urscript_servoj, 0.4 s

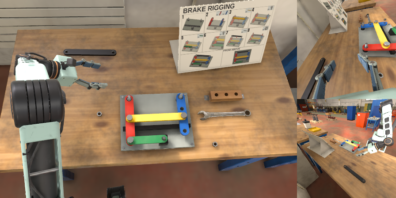R joints 18 46 30 97 -79 74 -45, 576 -177 961, 10 -76 -65, -99 -13 1, 86. Torso joints 363. Base. Camera 76 -222 1812, 38 -14 -91, -23 -97 5
servoj([0.3154, 0.8019, 0.5285, 1.6987, -1.3824, 1.2916, -0.7791])
rq_move(96)
set_torso([0.363])
set_base([0.000, 0.000, 0.0000])

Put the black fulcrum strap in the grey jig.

servoj([0.2548, 0.9363, 0.5263, 1.4685, -1.4885, 1.2194, -0.9599])
set_torso([0.362])
